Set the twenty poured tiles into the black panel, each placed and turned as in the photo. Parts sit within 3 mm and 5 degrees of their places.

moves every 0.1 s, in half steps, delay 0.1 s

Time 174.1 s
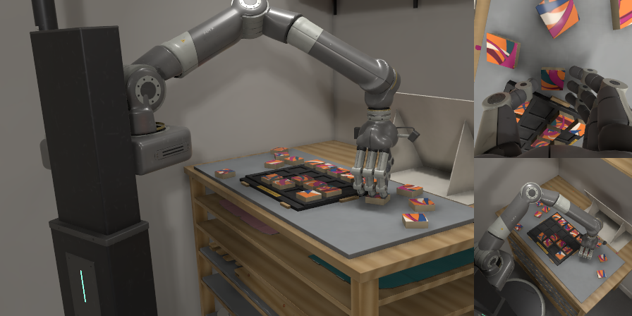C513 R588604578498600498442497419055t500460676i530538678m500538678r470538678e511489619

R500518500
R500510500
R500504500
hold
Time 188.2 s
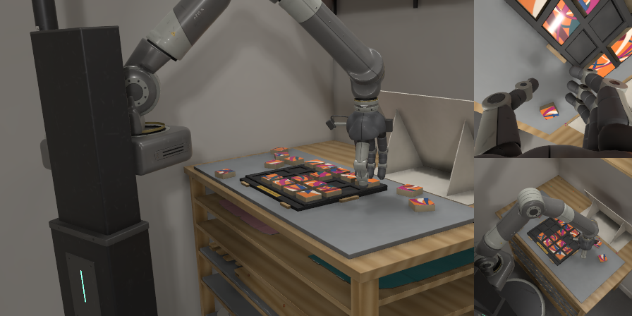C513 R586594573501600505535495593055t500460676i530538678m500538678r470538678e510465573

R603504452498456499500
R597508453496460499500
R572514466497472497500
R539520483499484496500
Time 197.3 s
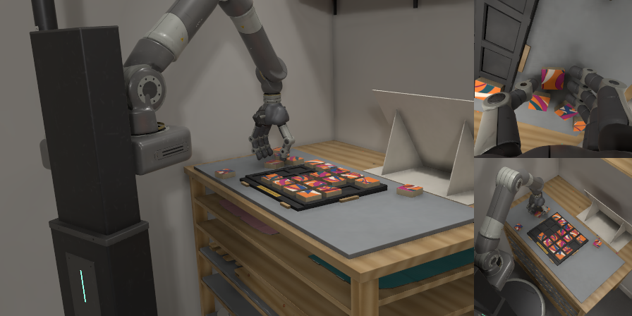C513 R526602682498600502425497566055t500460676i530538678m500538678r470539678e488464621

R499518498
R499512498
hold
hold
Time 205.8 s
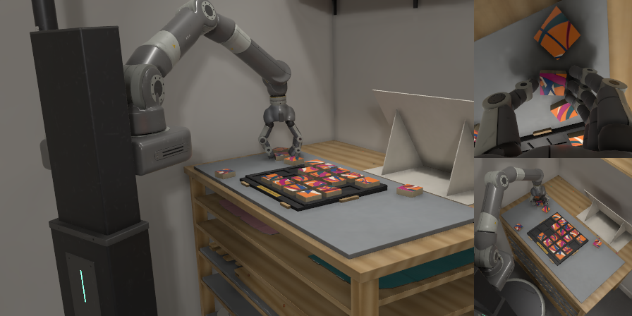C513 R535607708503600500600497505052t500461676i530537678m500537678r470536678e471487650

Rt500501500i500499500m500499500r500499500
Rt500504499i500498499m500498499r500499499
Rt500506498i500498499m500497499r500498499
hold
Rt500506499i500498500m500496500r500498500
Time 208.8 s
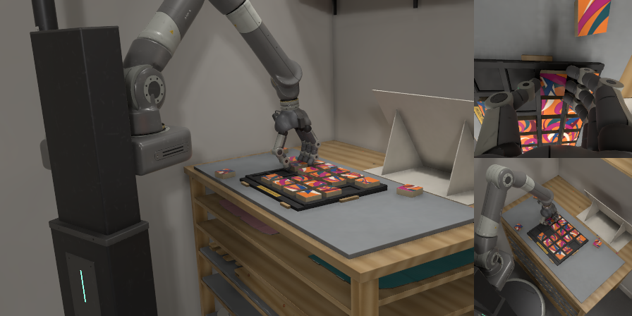C513 R543603657509600504590490543046t500465676i530533678m500534678r470533678e479460624

hold
R500500500500500500500
R500500500
hold
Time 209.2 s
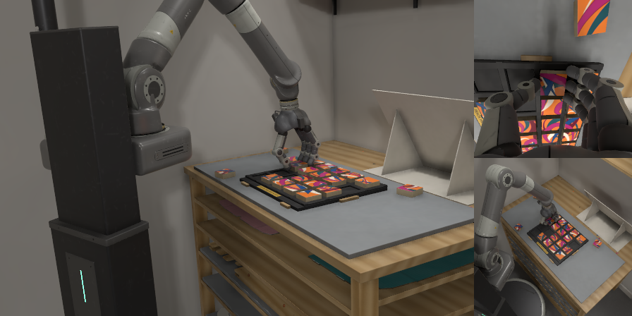C513 R543603657509599504590490543046t500465676i530533678m500534678r470533678e479460624

Rt500502500i500499500m500498500r500499500
Rt500499500i500499500m500499500r500499500
Rt500499500i500502500m500502500r500502500
Rt500498500i500503500m500503500r500503500
hold
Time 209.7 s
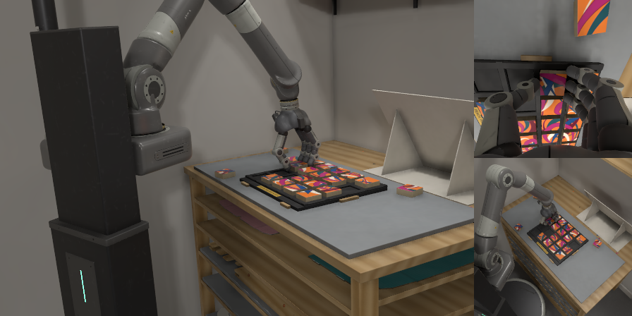C513 R543603657509599504590490543049t500463676i530534678m500535678r470534678e479460624

hold
R500494500
R499484498
R491472498t500497500i500503500m500502500r500502500
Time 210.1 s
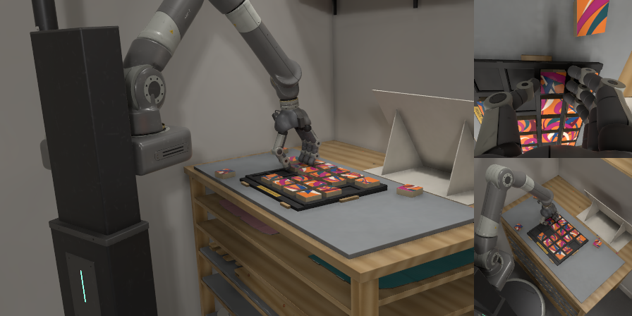C513 R543602657509599504590490543051t500462676i530536678m500537678r470536678e478459624

R482462501r500503500
R453466504499496502500
R415478506499492504500
R390490508497492505500
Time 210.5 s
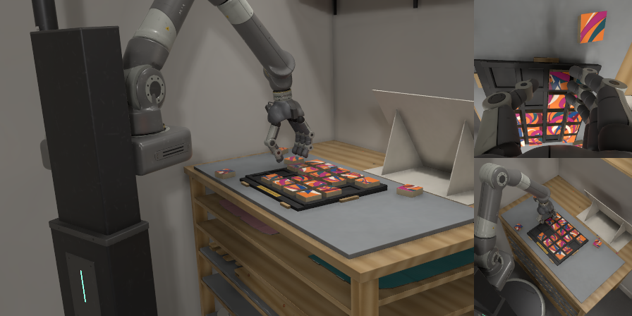C513 R535595657508600505589491545055t500460676i530538678m500538678r470538678e473454621

R382496509497492503500
R382500509497492503500
R384500508497490505500
R384502508497490505500
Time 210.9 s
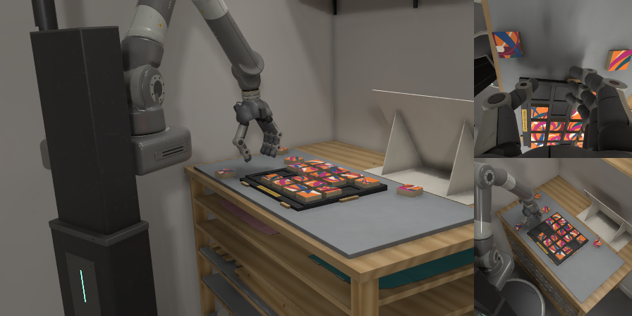C513 R505594660505600503585494552055t500460676i530538678m500538678r470538678e457446618

R383506510497492505500
R403512509497494505500
R443520505497496505500
R475522500
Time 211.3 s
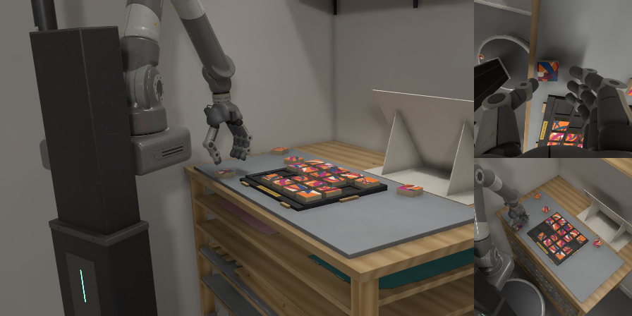C513 R485597661503600502583497556055t500460676i530538678m500538678r470538678e449445618

R494514500
R500506500
hold
hold
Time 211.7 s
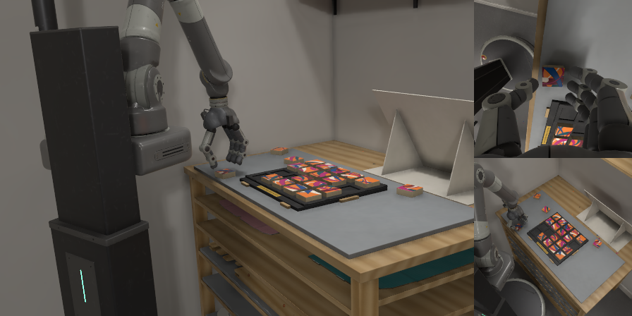C513 R484599661502600501583498556055t500460676i530538678m500538678r470538678e450446620

R500500500
hold
R500508500
R501522502
R499530502
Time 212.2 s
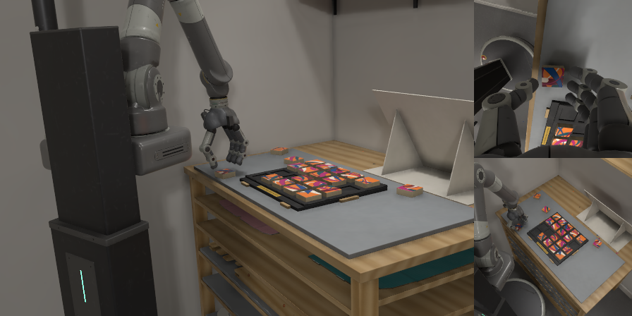C513 R484600661502600501583498556055t500460676i530538678m500538678r470538678e450446620

R500530500
R500522500
R500514500
R500508500
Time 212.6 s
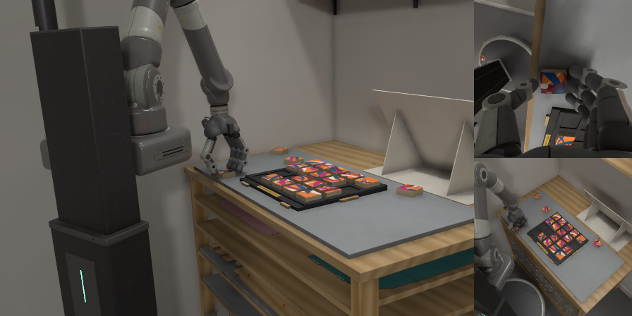C513 R484606661502600501583498556055t500460676i530538678m500538678r470538678e452450625

hold
hold
Rt500504500i500496500m500496500r500496500
Rt500505500i500495500m500495500r500495500
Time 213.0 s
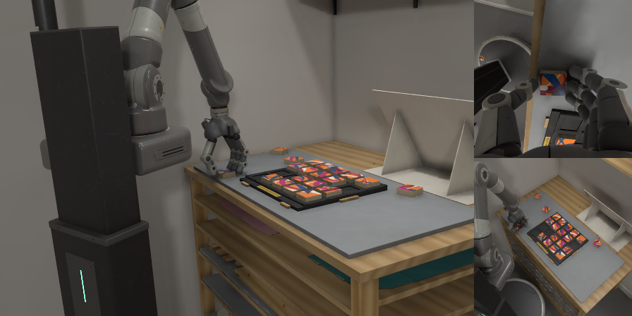C513 R484607662502600501583498556055t500460676i530538678m500538678r470538678e453450625

Ri500495500m500495500
Rt500501500i500499500m500499500r500500501
Rt500503500i500499500m500498500r500499500
Rt500506498i500498499m500497499r500498499
Rt500506499
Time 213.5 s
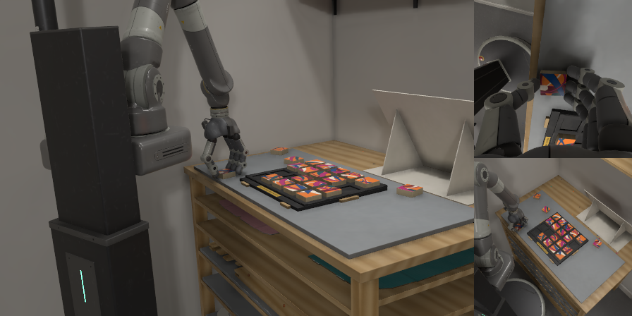C513 R484607662502600501583498556048t500463676i530534678m500535678r470535678e453450625

Rt500506499i500497499m500495499r500497499
hold
hold
R500488500
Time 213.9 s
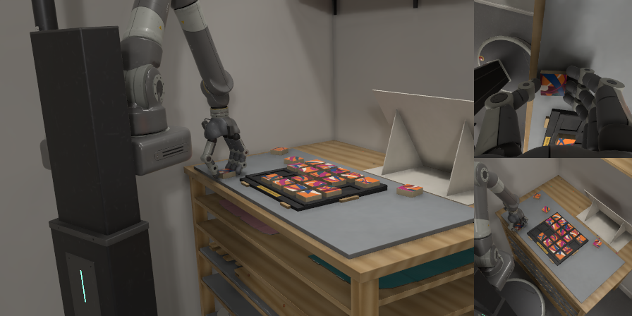C513 R484607662502600501583498556046t500465676i530533678m500534678r470534678e453450625

R501476498
R507468494500506500500
R516462492499516498500
R539462481501538498500
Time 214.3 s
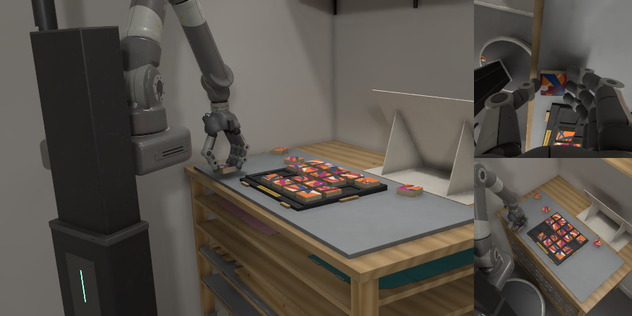C513 R486600661503600501586497551046t500465676i530533678m500534678r470534678e450447621

R560466470501558498500
R571476465499566498500
R574486466499568498500
R572494466499568496500
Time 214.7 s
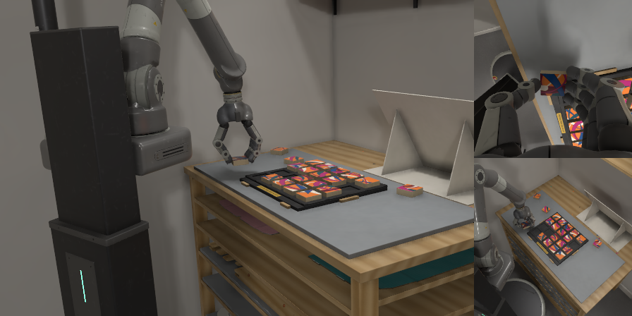C513 R501594653505600501600495505046t500465676i530533678m500534678r470534678e451445618

R571498465499568496500e505516528
R571500465499568496500
R572500466499568496500
R571500465497568497500
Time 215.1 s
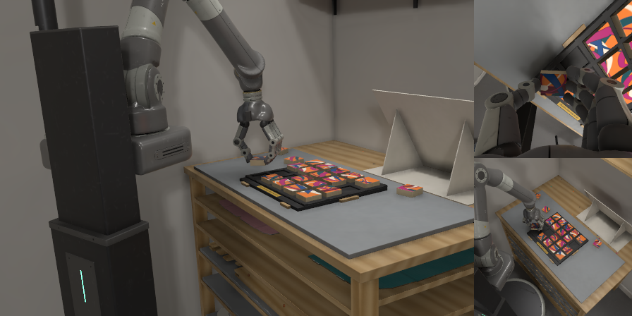C513 R514594646506600497591494459046t500465676i530533678m500534678r470534678e452448623

R571502465497568497500
R572506466497568497500
R568510467497562497500
R548518477497542497500
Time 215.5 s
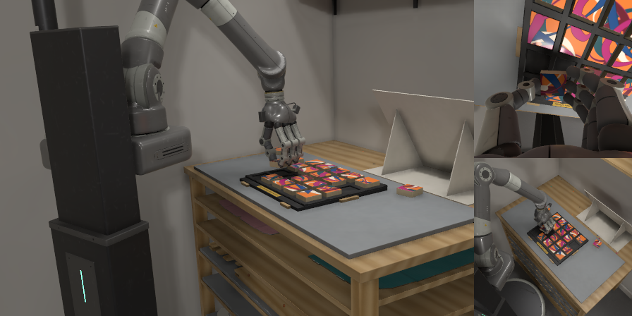C513 R531595638505600492557491418046t500465676i530533678m500534678r470534678e457455631

R524524488499522498500
R509524496
R502522499
R499518498
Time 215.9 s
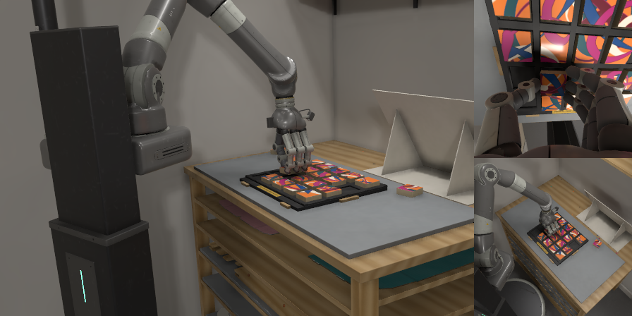C513 R536600636504600491544490411046t500465676i530533678m500534678r470534678e463462636

R498514501500500500500
R500508500
R500504500
R500502500
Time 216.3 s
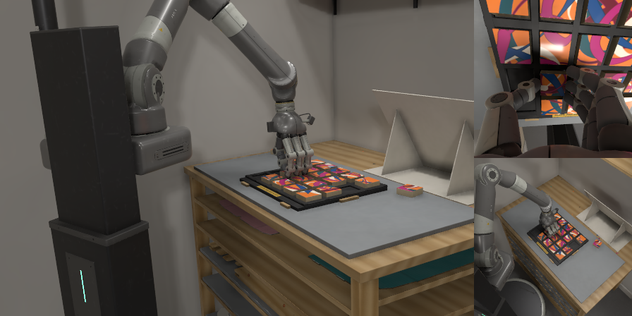C513 R536603636504600491544490411046t500465676i530533678m500534678r470534678e464463637

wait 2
Rt500503499i500499500m500498499r500499500
Rt500501500i500500501m500500501r500499500
Rt500498500i500502500m500502500r500502500
Rt500498500i500502500m500502500r500503500
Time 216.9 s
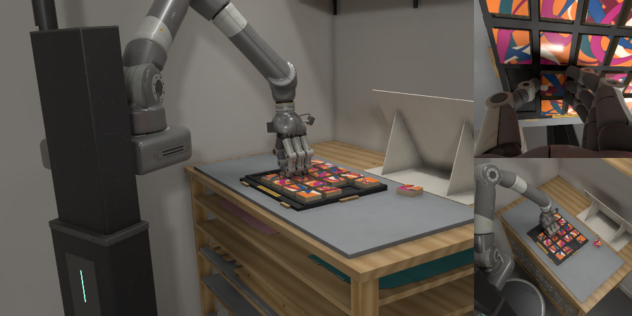C513 R536603636504599491544490411047t500464676i530533678m500535678r470534678e464463637

Rt500498500
Rr500501500
R500494500m500502500
R498484501r500499500
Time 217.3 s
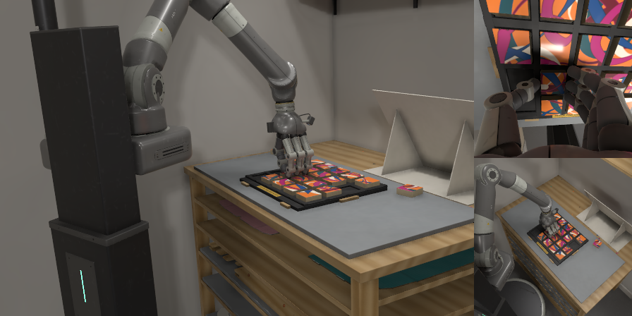C513 R536603636504599491544490411050t500462676i530535678m500536678r470536678e464463637

R498472507t500497500i500503500m500503500r500502500
R498462517500498500500m500502500
R499466544500494500500i500503500
R499478581502488501500
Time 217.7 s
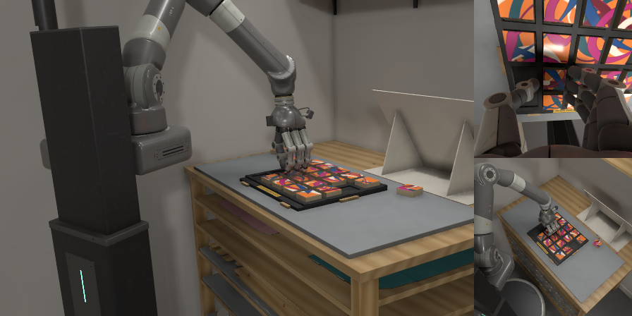C513 R535596639505600491545490411054t500461676i530537678m500538678r470537678e460460636

R499490606502484501500
R499498612501484502500
R499500612502484501500
R499500612502482501500
